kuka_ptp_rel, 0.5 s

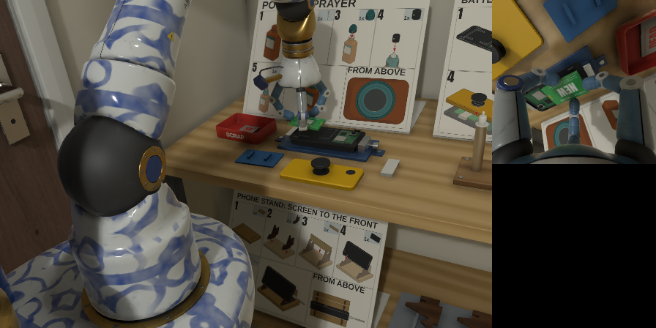R joints -10 39 -7 89 9 50 -34, 587 59 60, 5 5 -100, 84 54 7, 40, tips 0 -32 133, 19 11 131, -26 16 132. Torso joints 439. Camera -217 -386 459, 71 53 -47, 55 -83 -12

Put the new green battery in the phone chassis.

PTP_REL {A1 2.29, A2 3.36, A3 0.61, A4 -2.88, A5 0.92, A6 -0.80, A7 -1.71}
GRIP(25.4)
SET_middle({middle_x -0.1, middle_y -1.3, middle_z -1.0})
